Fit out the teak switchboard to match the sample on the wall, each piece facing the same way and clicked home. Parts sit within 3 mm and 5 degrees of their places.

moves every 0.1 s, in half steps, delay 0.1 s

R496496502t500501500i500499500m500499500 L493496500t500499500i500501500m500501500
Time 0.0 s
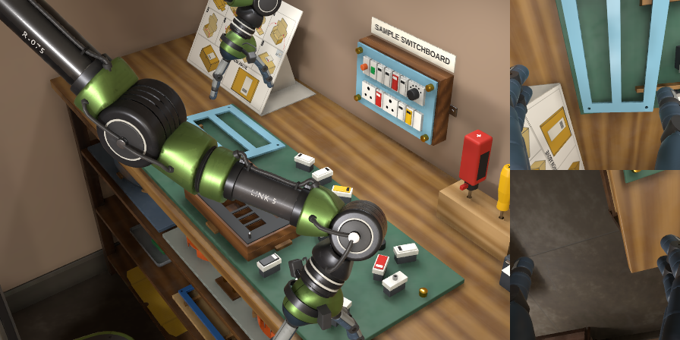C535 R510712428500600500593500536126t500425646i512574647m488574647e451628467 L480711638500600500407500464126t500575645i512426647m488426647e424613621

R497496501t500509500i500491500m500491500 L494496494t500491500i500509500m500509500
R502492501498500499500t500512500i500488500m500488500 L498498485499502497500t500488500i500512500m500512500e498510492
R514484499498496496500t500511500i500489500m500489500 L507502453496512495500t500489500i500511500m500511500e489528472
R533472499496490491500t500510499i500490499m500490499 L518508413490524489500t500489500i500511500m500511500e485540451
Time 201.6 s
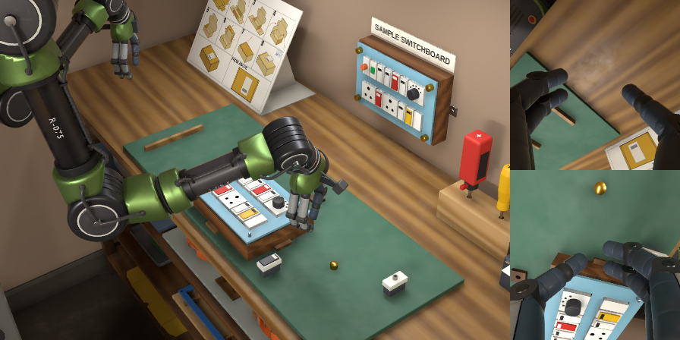C535 R519723514500600501442500419018t500482644i512517645m488517646e426681488 L407707665500600500523500597056t500537646i512464646m488464647e354682584

R540534454
R515518479
hold
hold
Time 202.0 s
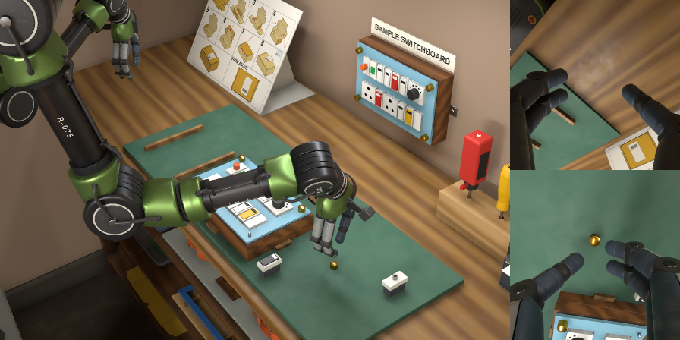C535 R526728507500600500438500422022t500480645i512519646m488519646e429680487 L407707665500600500523500597056t500537646i512464646m488464647e354682584

hold
hold
hold
R499506502500502500500
R500516504
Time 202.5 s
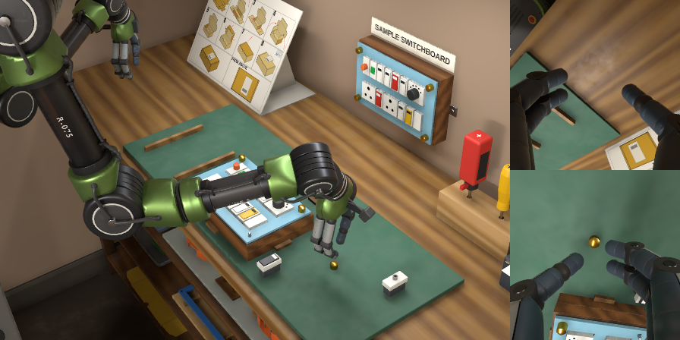C535 R526728507500600500438500422022t500480645i512519646m488519646e429680487 L407707665500600500523500597056t500537646i512464646m488464647e354682584

R499536506
R500552504
R498558503
R497554501
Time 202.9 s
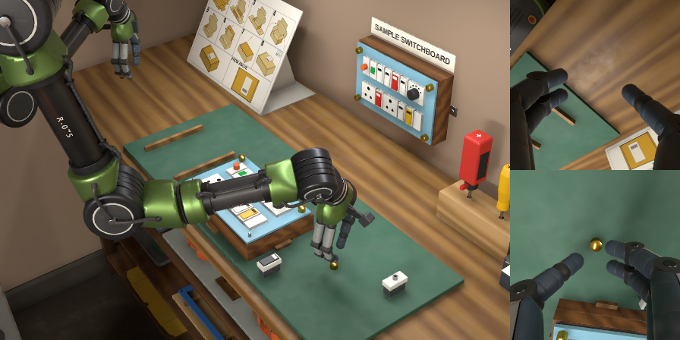C535 R526733508500600500437500422022t500480645i512519646m488519646e429680487 L407707665500600500523500597056t500537646i512464646m488464647e354682584

R498536499
R498520499t500504500i500497500m500496500
hold
R498502499t500504500i500496500m500496500
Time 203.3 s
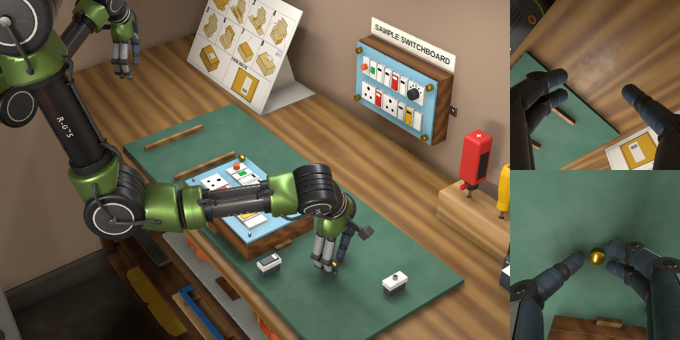C535 R526740508500600500437500422021t500480645i512518646m488518646e429680487 L407707665500600500523500597056t500537646i512464646m488464647e354682584

Rt500504500i500496500m500495500
Rt500504500
R498500499t500504500i500496500m500495500
Rt500505500i500496500m500495500
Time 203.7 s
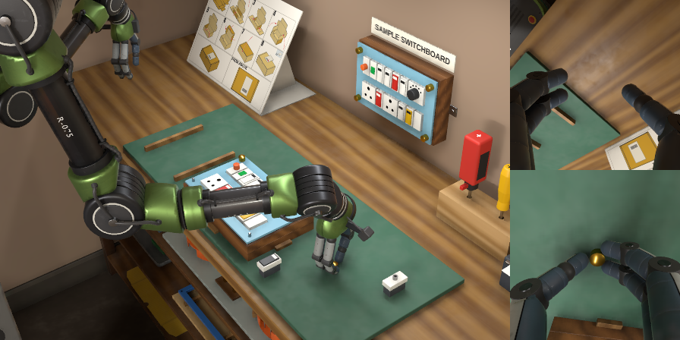C535 R526740508500600500437500422010t500486645i512514646m488513647e429680487 L407707665500600500523500597056t500537646i512464646m488464647e354682584

Rt500500501m500499500
Rt500501499i500501500
R498492499t500505497i500498499m500496498
R498476499t500510496i500494498m500492497
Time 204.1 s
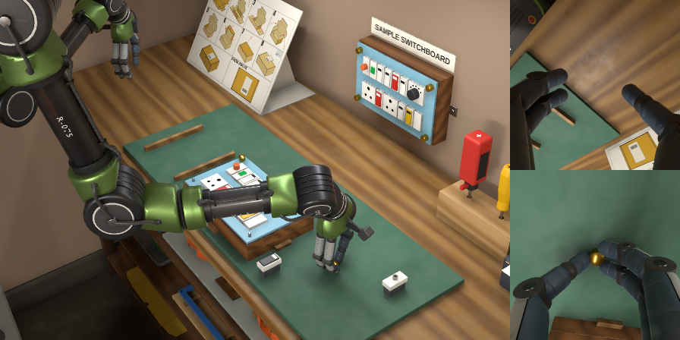C535 R526740508500600500437500422008t500486646i512512646m488512647e429680487 L407707665500600500523500597056t500537646i512464646m488464647e354682584

R489446503t500512495i500491497m500490496
R474414508t500510496
R440408518500502500500
R401426529500504500500
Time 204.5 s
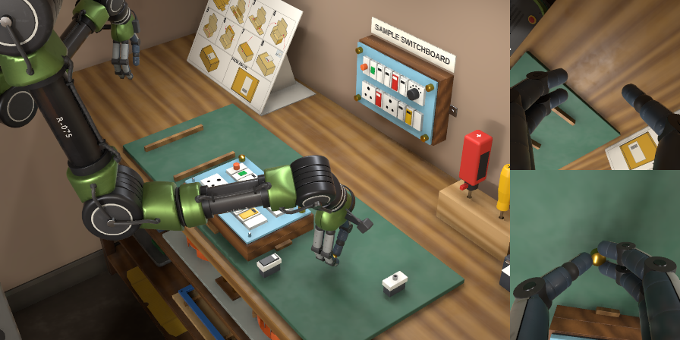C535 R524731509500600500437500422004t500489644i512511646m488510646e426681487 L407707665500600500523500597056t500537646i512464646m488464647e354682584

R369454540500506500500
R350478547500506500500
R347492548499506502500
R357498544499506502500
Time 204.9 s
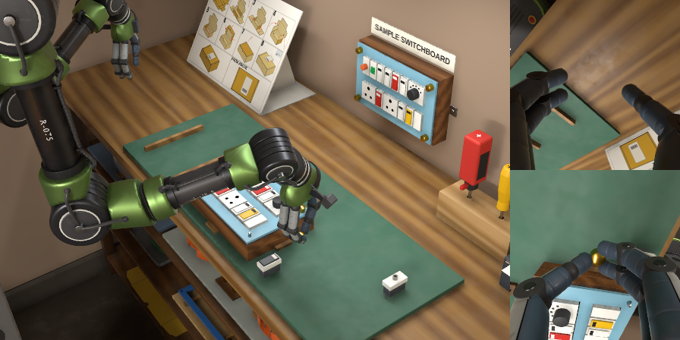C535 R504724515501600500435500424004t500489644i512511646m488510646e405682485 L407707665500600500523500597056t500537646i512464646m488464647e354682584

R383500535
R424500522502504501500
R461500511
hold
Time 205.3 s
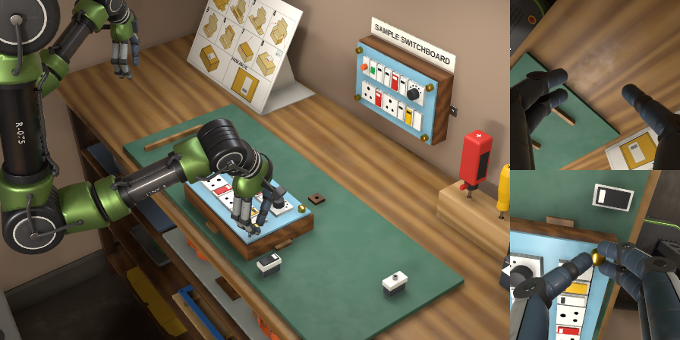C535 R487724521501600499433500426004t500489644i512511646m488510646e394680480 L406707665500600500523500597056t500537646i512464646m488464647e354682584

hold
hold
hold
hold
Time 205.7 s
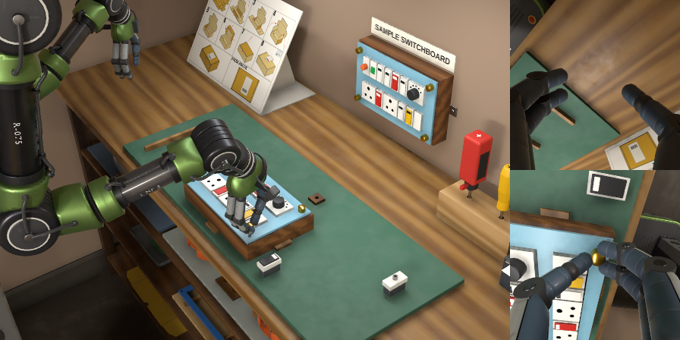C535 R485724521500600500432500426004t500489644i512511646m488510646e392680480 L407707665500600500523500597056t500537646i512464646m488464647e354682584

R499498497495500504500i500491496
R499500497490500508500
R500504500489500510500
R498510499489500510500
R498514499
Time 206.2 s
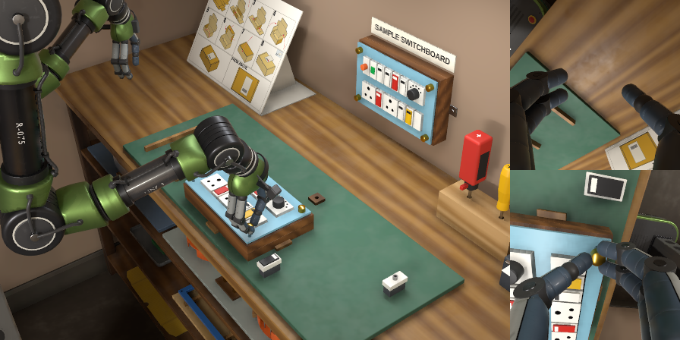C535 R485724521497600496432495426004t500489644i512511646m488510646e395681480 L407707665500600500523500597056t500537646i512464646m488464647e354682584

R498516499
R497514498
R498508499
hold
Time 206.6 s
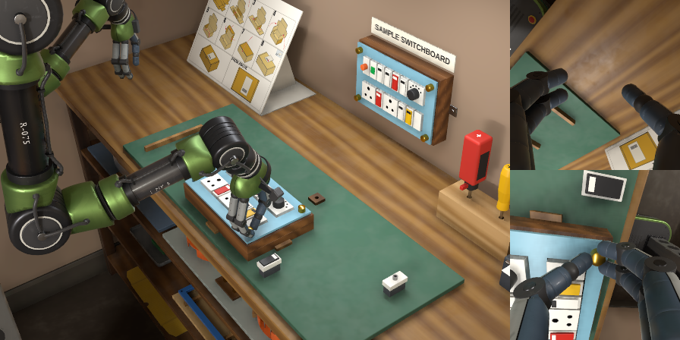C535 R485727521494600493433491427004t500489644i512511646m488510646e396681481 L407707665500600500523500597056t500537646i512464646m488464647e354682584

hold
hold
R499502497t500506498i500494497m500493497
R499506497t500502499i500498499m500498499
Rt500499500i500501500m500501500
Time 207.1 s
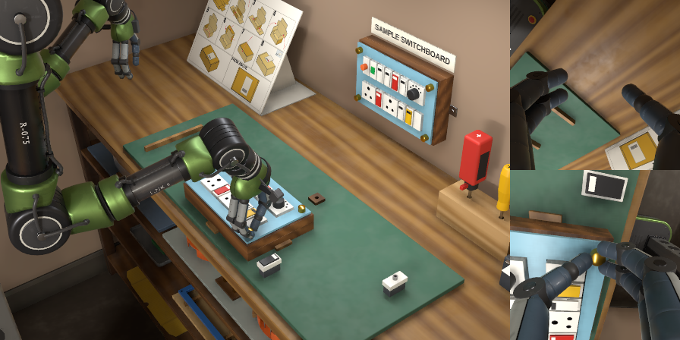C535 R485727521494600493433491427004t500489644i512511646m488510646e397681481 L407707665500600500523500597056t500537646i512464646m488464647e354682584

R498500499t500498500i500502500m500502500
R498486499t500497500i500503500m500503500
R497474498t500496500i500504500m500504500
R490470489504500498500t500494500i500507500m500508500
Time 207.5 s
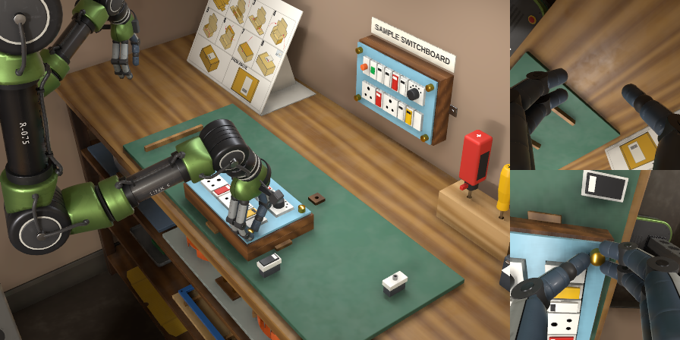C535 R485727521494600493433491427010t500485645i512514646m488513646e397681481 L407707665500600500523500597056t500537646i512464646m488464647e354682584

R484476481507500492500i500505500m500506500
R476486474511500490500
R474494473511500490500
R480506479509500493500i500501501
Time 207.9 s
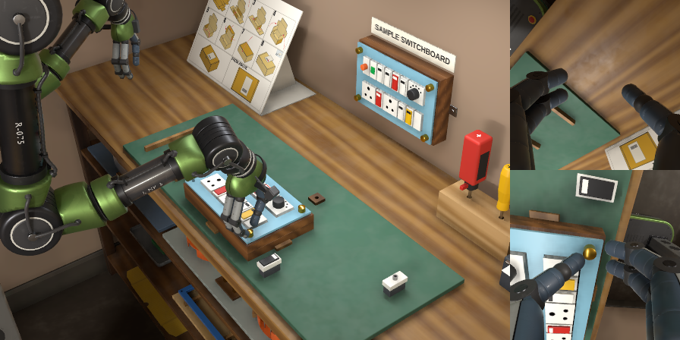C535 R482723518498600497432496426021t500480645i512519646m488519647e390680479 L407707665500600500523500597056t500537646i512464646m488464647e354682584

R488516488
R496522495
R498522499t500499501
R498520499
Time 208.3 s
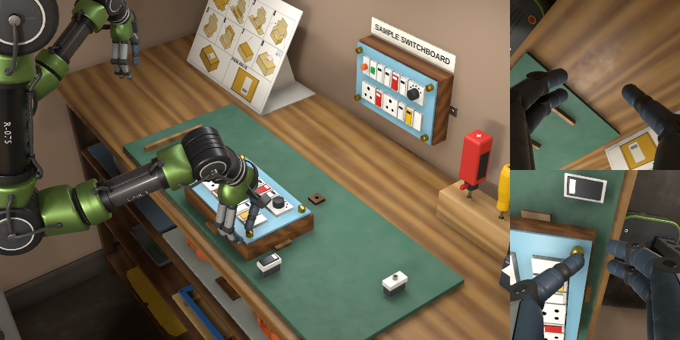C535 R481725517500600500432500426021t500481644i512520647m488519647e387679479 L407707665500600500523500597056t500537646i512464646m488464647e354682584

hold
Rt500496502
Rt500495503
Rt500494503
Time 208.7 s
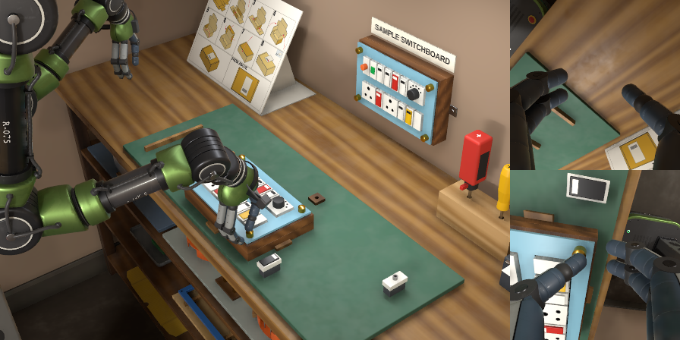C535 R481725517501600501432502426020t500483644i512520647m488519647e387679479 L406707665500600500523500597056t500537646i512464646m488464647e354682584

hold
R496508495t500493503
R496492495t500492503
R504484486t500492503
R518484466
R538486437498498499500t500499500
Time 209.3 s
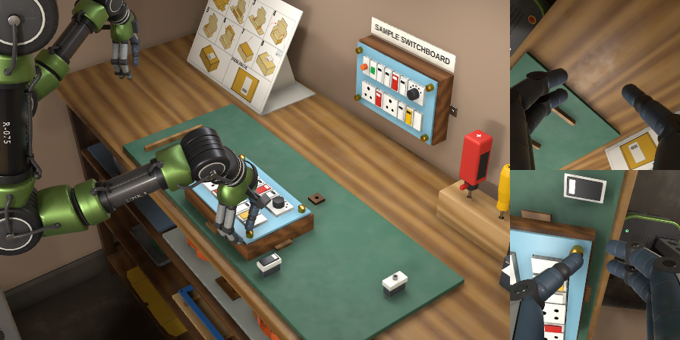C535 R481724516500600500432500426025t500477647i512520647m488519647e386679479 L407707665500600500523500597056t500537646i512464646m488464647e354682584

R558492404498496499500t500503499
R572496377t500504499
R582498365500496500500t500504499
R585498360500496500500t500502499
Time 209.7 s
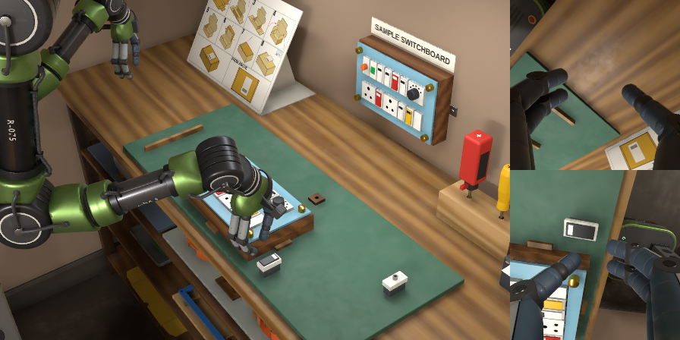C535 R489723503500600500433500425025t500477646i512520647m488519647e392680485 L407707665500600500523500597056t500537646i512464646m488464647e354682584

R586498358500494500500
R586498358
R584498357497496501500
R581504362497496501500
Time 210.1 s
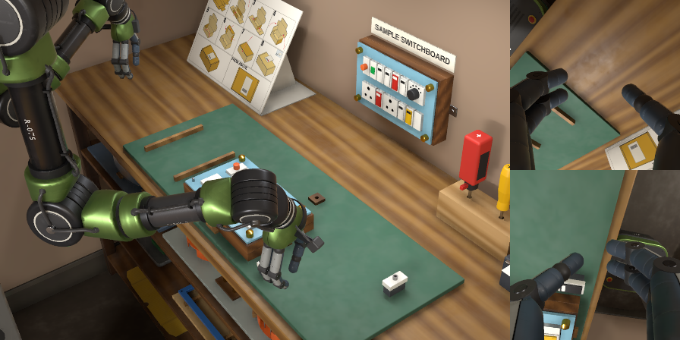C535 R505723477500600501436501424023t500479645i512520647m488519647e414682485 L407707665500600500523500597056t500537646i512464646m488464647e354682584

R576516370498496499500
R560526396498496499500
R539526432
R518520466
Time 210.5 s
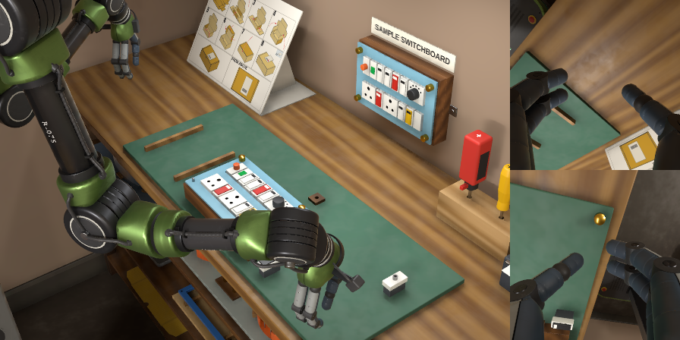C535 R516725459500600501437500422023t500479645i512520647m488519647e427680479 L407707665500600500523500597056t500537646i512464646m488464647e354682584

hold
hold
hold
hold
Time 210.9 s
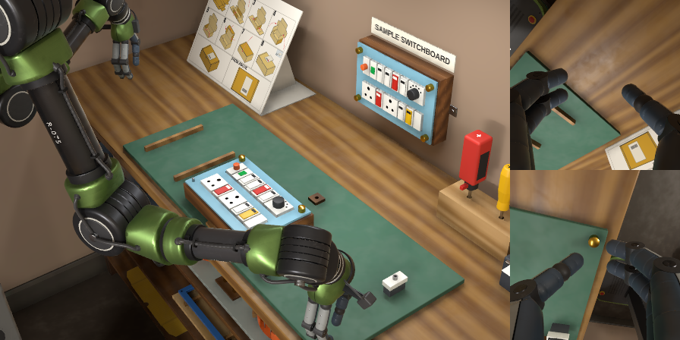C535 R519728455500600500438500422023t500479645i512520647m488519647e430679477 L407707665500600500523500597056t500537646i512464646m488464647e354682584

hold
hold
hold
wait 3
R498506503
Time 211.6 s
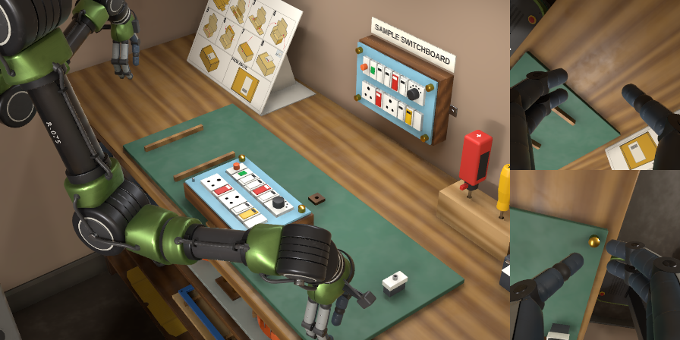C535 R519728455500600500438500422023t500479645i512520647m488519647e430679477 L407707665500600500523500597056t500537646i512464646m488464647e354682584

R499518506
R499536506
R497552505502500501500
R498558503
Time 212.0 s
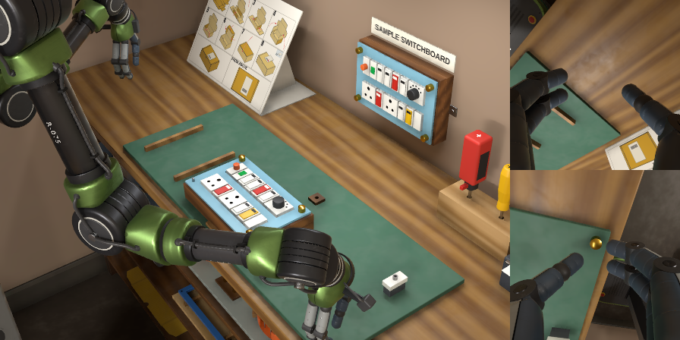C535 R519733456500600500438500422023t500479645i512520647m488519647e429680477 L407707665500600500523500597056t500537646i512464646m488464647e354682584

R497554501
R498536499
R498520499t500504500i500495500m500496500
Rt500505500i500494500m500495500
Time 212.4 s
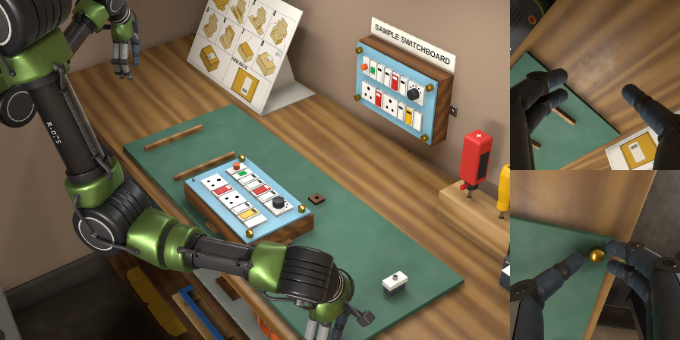C535 R519740456499600500438500422022t500480645i512519647m488519647e429679477 L407707665500600500523500597056t500537646i512464646m488464647e354682584

R497504501t500505500i500494500
Rt500505500i500494500m500495500
Rt500505500i500494500m500495500
Rt500505500i500494500m500495500
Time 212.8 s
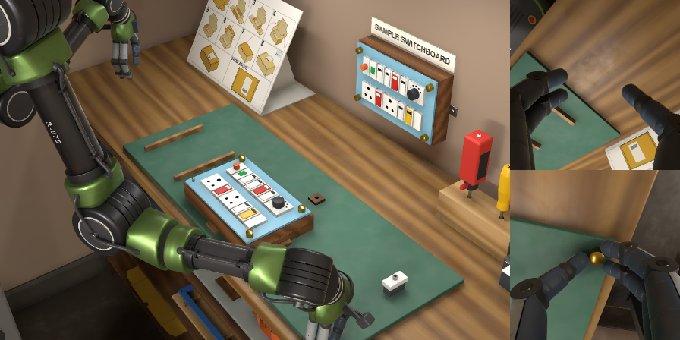C535 R519740456500600500438500422010t500486646i512514647m488513647e429679477 L407707665500600500523500597056t500537646i512464646m488464647e354682584

Rt500501500i500493499m500495500
Rt500499500i500498499m500498500
Rt500505498i500494498m500497499
R499492502t500511495i500491496m500495497
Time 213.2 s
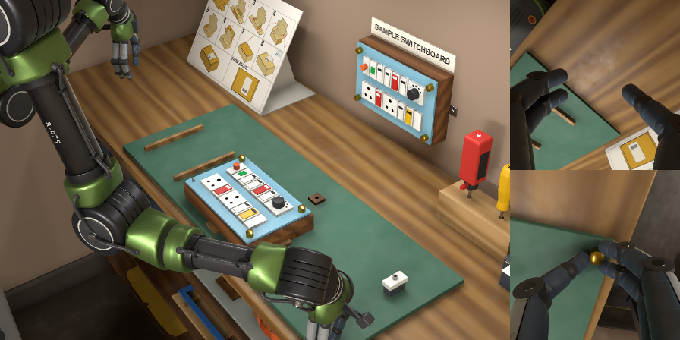C535 R519740456500600500437500422008t500486646i512513647m488510647e429679477 L407707665500600500523500597056t500537646i512464646m488464647e354682584

R499476502t500514494i500489495m500492496
R493446508t500512495
R485412521500498500500
R467398550500494500500
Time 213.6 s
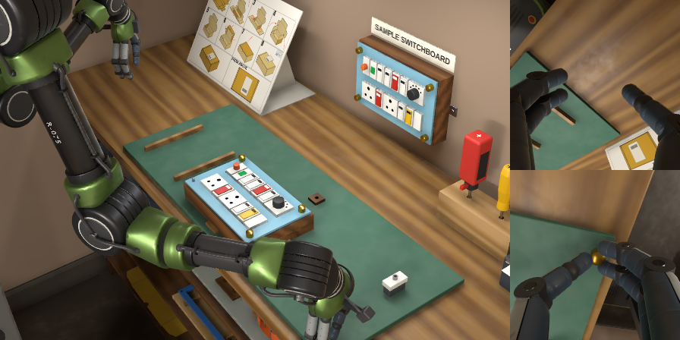C535 R518734457500600500438500422004t500489645i512511647m488510646e428680478 L407707665500600500523500597056t500537646i512464646m488464647e354682584

R447406587500490500500
R429434618500486500500
R418464635500484500500
R415484640500484500500
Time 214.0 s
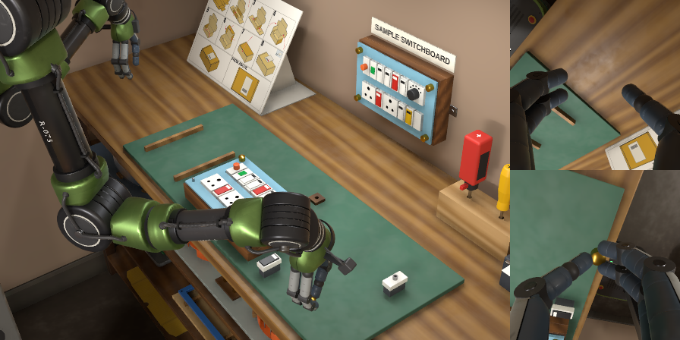C535 R511722471500600500442500418004t500489645i512511647m488510646e421681482 L407707665500600500523500597056t500537646i512464646m488464647e354682584

R415496640502484501500
R415498640502484501500
R414500639502482501500
R415500640503482499500
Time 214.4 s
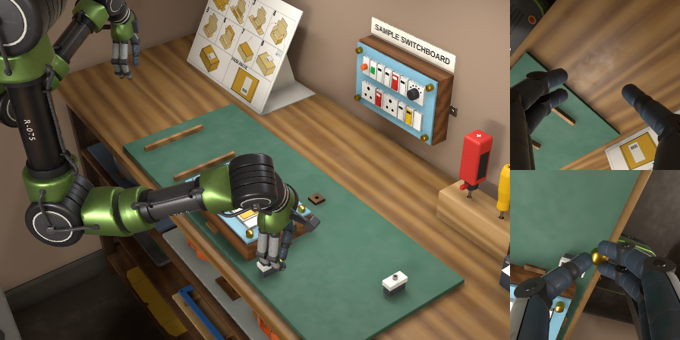C535 R495720497500600499451499413004t500489645i512511647m488510646e402682486 L407707665500600500523500597056t500537646i512464646m488464647e354682584

R415500640503482499500
R415500640503484499500
R415500640502484501500
R415500640502484501500
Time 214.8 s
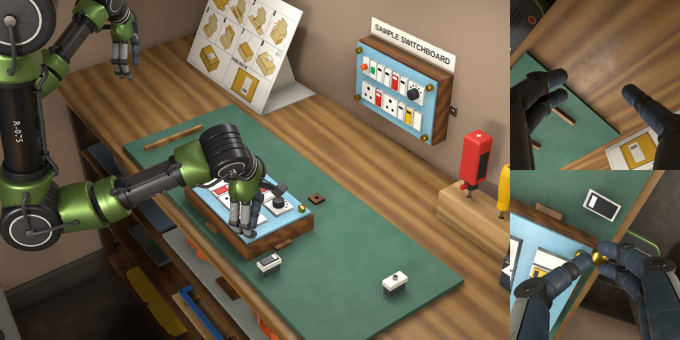C535 R482720520500600499460499409004t500489645i512512647m488510646e393680481 L407707665500600500523500597056t500537646i512464646m488464647e354682584

R415500640502484501500
R417498642503484499500
R416498643504484500500
R416500643504482500500
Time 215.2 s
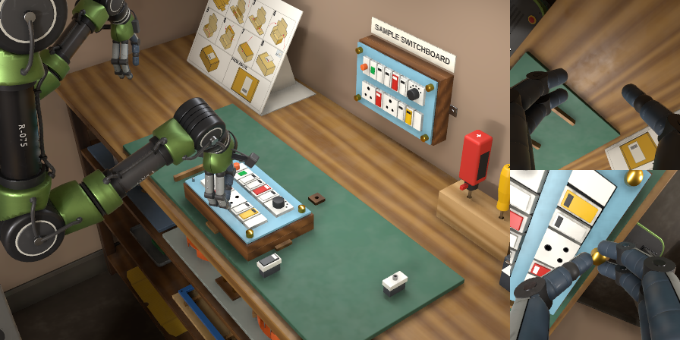C535 R468720543500600499468499405004t500489645i512511647m488510646e396680475 L407707665500600500523500597056t500537646i512464646m488464647e354682584

R414500642503482502500
R422506630502484501500
R433514611502488501500
R453520579502492501500
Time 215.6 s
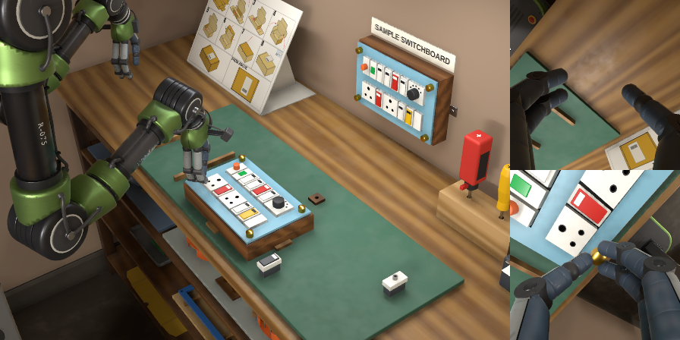C535 R455721565500600499477499403004t500489645i512511647m488510646e404681478 L407707665500600500523500597056t500537646i512464646m488464647e354682584

R473516545
hold
R495502504503498499500
hold
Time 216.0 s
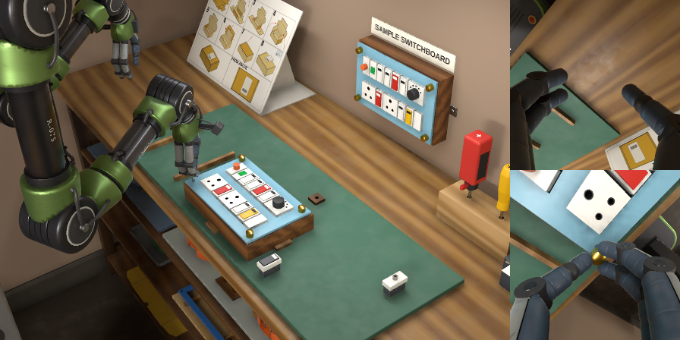C535 R452723571500600500479500402004t500489645i512511647m488510646e406682480 L407707665500600500523500597056t500537646i512464646m488464647e354682584

hold
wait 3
R499500497
R500500496
hold
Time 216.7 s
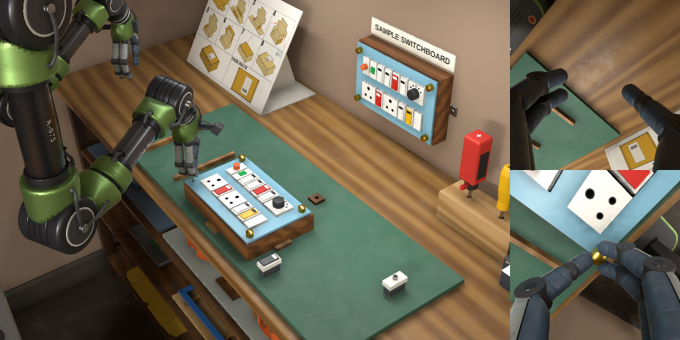C535 R452723571500600500479500402004t500489645i512511647m488510646e406682479 L407707665500600500523500597056t500537646i512464646m488464647e354682584

R499500497
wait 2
R500498500495500501500t500510496i500490496m500491496
R499500502489500503500
R499504502486500503500
